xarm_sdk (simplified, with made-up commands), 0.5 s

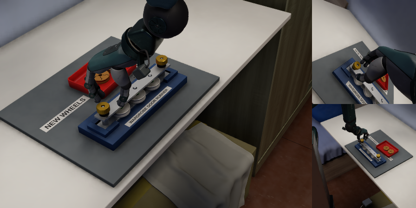R 394 -383 99, 3 -3 -100, 63 -77 4, 34, tips 15 22 124, 24 72 125, 6 71 125. Base. Camera 600 249 639, -34 -68 -65, -88 47 -3
arm.set_servo_cartesian([394.0, -382.6, 98.6, 177.8, -0.3, 39.2])
arm.set_gripper_position(303)
arm.move_thumb(15.2, 22.5, 124.3)
arm.move_index(23.8, 71.9, 125.1)
arm.move_middle(6.2, 71.5, 125.5)
base.move(0.0, 0.0, 0.0)

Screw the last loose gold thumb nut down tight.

arm.set_servo_cartesian([397.4, -387.9, 102.8, 178.1, 0.0, 39.3])
arm.set_gripper_position(295)
arm.move_thumb(15.7, 22.5, 124.2)
arm.move_index(24.0, 71.2, 125.3)
arm.move_middle(6.6, 71.5, 125.0)
